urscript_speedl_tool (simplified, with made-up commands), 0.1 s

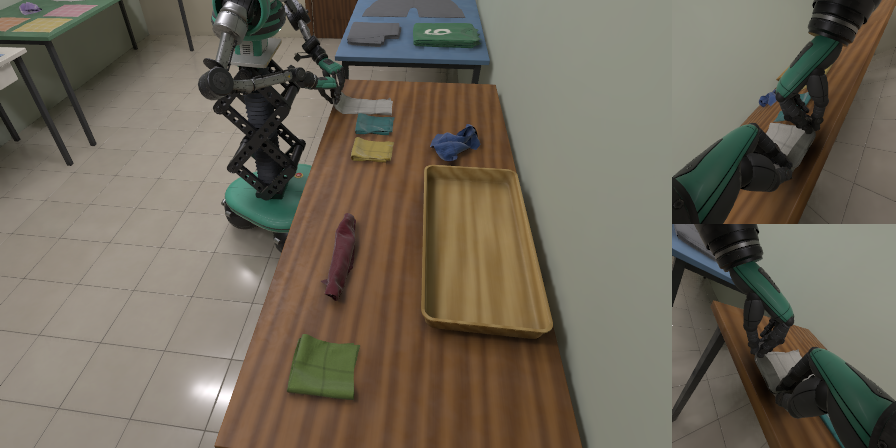R -44 853 1748, 27 95 16, 82 -32 47, 0, tips 12 40 125, 17 52 126, 3 53 126, -13 47 122, -27 49 109. L -30 853 1829, 21 95 -23, -66 31 68, 0, tips 12 -41 125, 17 -52 126, 3 -51 126, -12 -45 120, -28 -49 110. Base. Camera 1680, -2 66 75, 100 3 0

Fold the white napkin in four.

right: speedl(in_tool([-0.012, 0.027, -0.023, 0.06, -0.01, -0.01]), a=5)
right: rq_move(255)
right: set_thumb([0.000, 0.000, 0.000])
right: set_index([0.000, 0.000, 0.000])
right: set_middle([0.000, 0.000, 0.000])
right: set_ring([0.000, 0.000, 0.000])
right: set_little([0.000, 0.000, 0.000])
left: speedl(in_tool([-0.016, -0.024, -0.024, 0.00, 0.00, 0.00]), a=5)
left: rq_move(255)
left: set_thumb([0.000, 0.000, 0.000])
left: set_index([0.000, 0.000, 0.000])
left: set_middle([0.000, 0.000, 0.000])
left: set_ring([0.000, 0.000, 0.000])
left: set_little([0.000, 0.000, 0.000])
set_base([0.000, 0.000, 0.00])
